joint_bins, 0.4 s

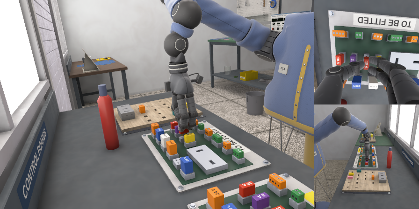R joints 123 11 -111 103 -67 28 89, 686 109 1011, 0 3 -100, -7 100 3, 8, tips 0 -16 176, 15 15 178, -15 15 178. Torso joints 577. Base. Camera 932 837 1330, -21 -93 -30, -96 25 -11

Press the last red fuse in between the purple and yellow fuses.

127 128 128 128 129 127 127 0 128 128 128 128 128 128 128 128 128 128 128 128 128
